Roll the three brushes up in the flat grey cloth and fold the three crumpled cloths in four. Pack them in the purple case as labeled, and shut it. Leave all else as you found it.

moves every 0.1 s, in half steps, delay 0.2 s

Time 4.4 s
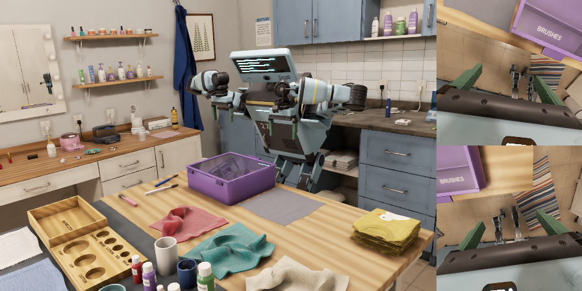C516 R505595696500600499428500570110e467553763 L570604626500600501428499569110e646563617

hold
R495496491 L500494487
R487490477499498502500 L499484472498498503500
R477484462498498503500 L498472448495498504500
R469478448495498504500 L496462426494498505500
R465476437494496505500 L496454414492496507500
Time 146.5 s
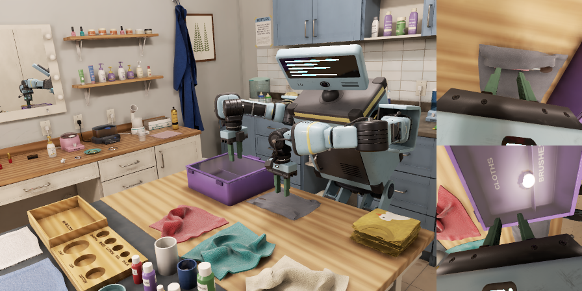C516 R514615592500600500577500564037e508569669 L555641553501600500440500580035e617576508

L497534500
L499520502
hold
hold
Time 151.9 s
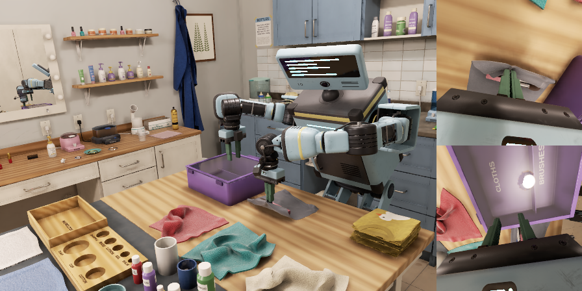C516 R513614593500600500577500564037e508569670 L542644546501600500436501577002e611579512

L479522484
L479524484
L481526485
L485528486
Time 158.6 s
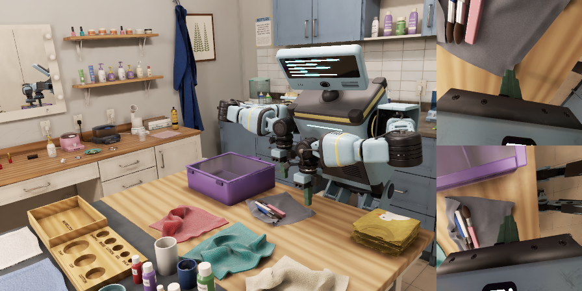C516 R565639587500600500577500564000e511573642 L578650544500600500577500564000e636584495

R500544500 L500516500
R500522500
L502502501
R500500500
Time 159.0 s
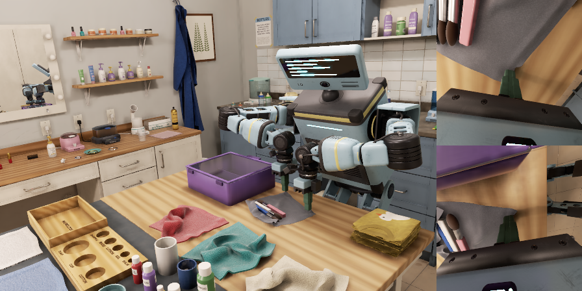C516 R565653587500600500577500564000e511581640 L578655544500600500577500564000e636586495

hold
hold
L500502500
R500502500
R500504500 L500504500
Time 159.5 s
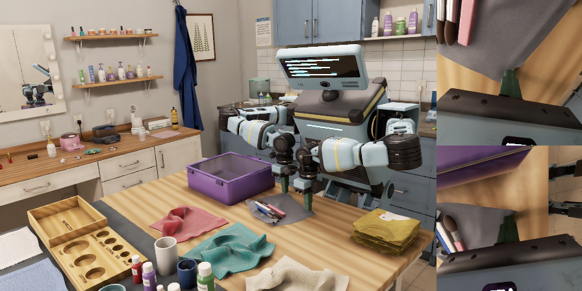C516 R565654587500600500577500564000e511582640 L578655544500600500577500564000e636586495

R500504500 L500504500
R500504500 L500504500
L500502500
R500504503 L508502503
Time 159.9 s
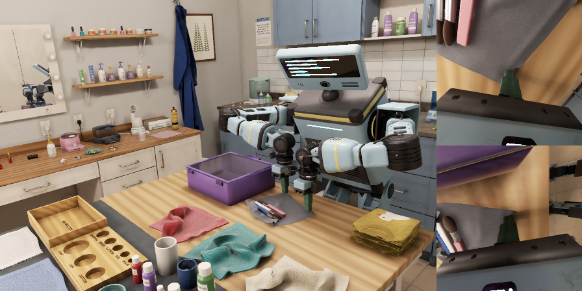C516 R565654587500600500577500564000e511583640 L578656544500600500577500564000e636586495

R501504506 L515504507
R502504507 L519504507
R502502507 L520504510
R501502506 L520504510
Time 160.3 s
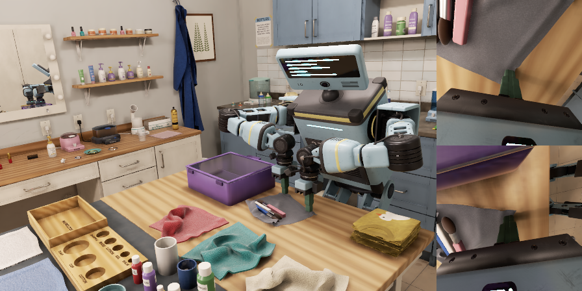C516 R565655587500600500577500564000e511583640 L580656545500600500577500564000e637587495

R501504506 L518502509
R501504506 L519502507
R502504507 L519504507
R502504507 L518504509
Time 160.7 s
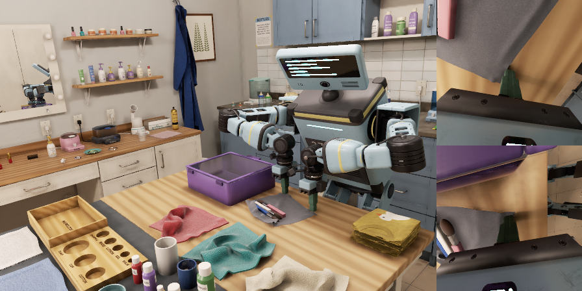C516 R565656589500600500577500564000e511583641 L584657547500600500577500564000e639587494

R502504507 L520504510
R499502507 L520504510
R501502506 L521504509
R501502506 L521504509
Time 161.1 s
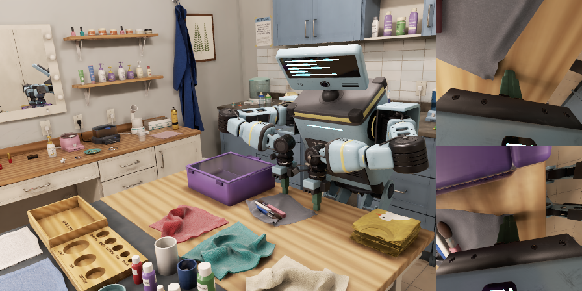C516 R566656590500600500577500564000e510584641 L588658549500600499577500564000e640588493

R502504507 L521504509
R501504508 L523504510
R501504508 L524504511
R501504508 L524504511
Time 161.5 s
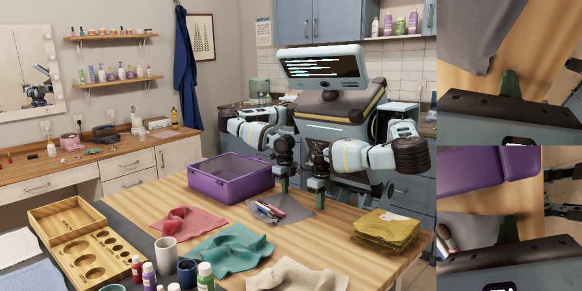C516 R566656591500600500577500564000e510584642 L592658551499600499577501564000e641588493

R502502507 L523504510
R502502507 L523502510
R502502507 L521502512
R501502506 L512502507
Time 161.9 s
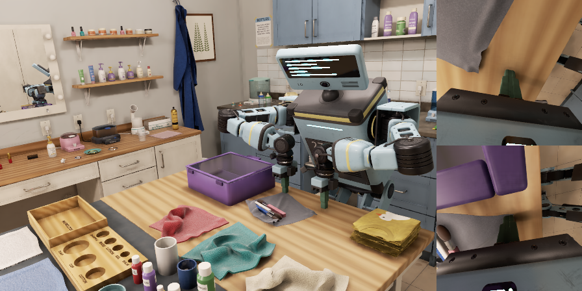C516 R566656593500600500577500564000e510584643 L596658552499600499577501564000e643589492

L506502502
hold
hold
R500486500500500500510 L500486500501500498510
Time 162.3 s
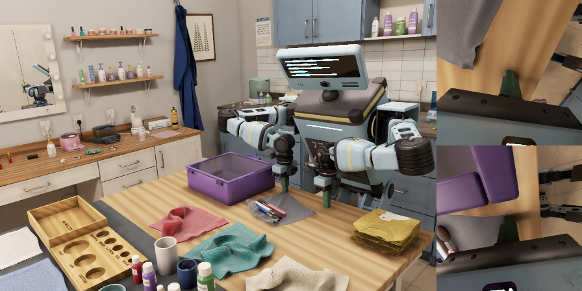C516 R566656594500600500577500564000e510584643 L599658554500600500577500564000e643589492

R498468499500500500523 L497468500501500498523
R493448492 L487448497
R487438487501500498508 L479440494500500500511
R473438476 L464442485
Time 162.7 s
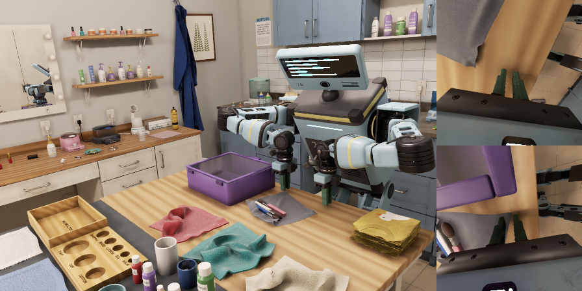C516 R566652593500600500577500564023e510582644 L599653554501600500577499564021e644587492

R463444466500500500503 L451450475500500500503
R457450461e505470504 L445456470e485472509
R455452457500500500503e504472501 L442456470500502500503e483470509
R453452459 L442458470
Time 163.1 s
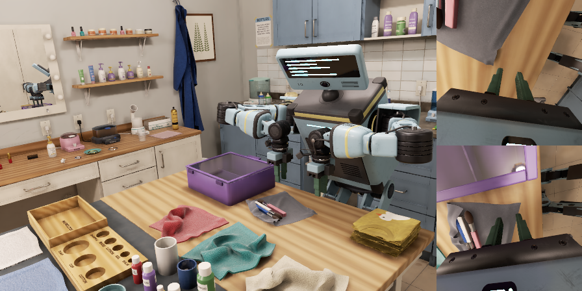C516 R560639588500600500577500564028e510576646 L590641550501600501577499564029e642581493

R457454461 L445458470
R464462467 L454466475
R476474476 L466476481
R487486487 L482488491
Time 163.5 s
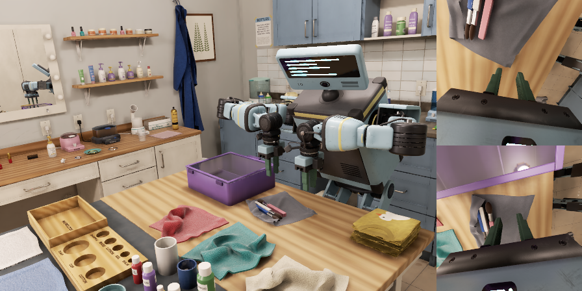C516 R550629579501600500577500564031e511571646 L578632544501600501577499563032e639576495

R495494496
hold
hold
R509508507500500500497 L502508501
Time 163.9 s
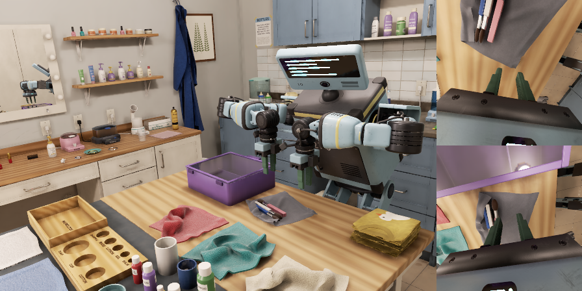C516 R548626577500600500577500564031e511569645 L574630542500600501577499563032e637575496

R519514515500500500487 L502518501500498500493
R529522525 L504530501
R538528532500500500478 L504536501500500500490
R541530535e498506503 L505540504
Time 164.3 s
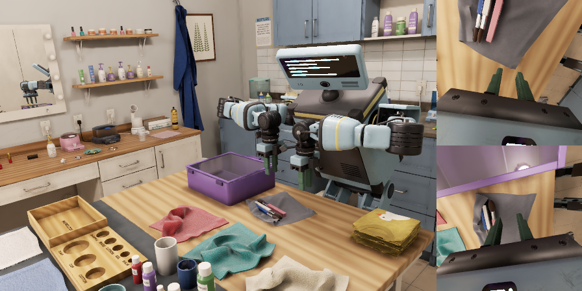C516 R550628579500600500577500564031e511570646 L575632542500600500577499564024e637576496

R540530533500500500480e501500498 L505540504500500500494
R537534531e501506496 L506538502
R532538524e499518492 L505540504499500502496e497514500
R522546517 L505540504e497516500
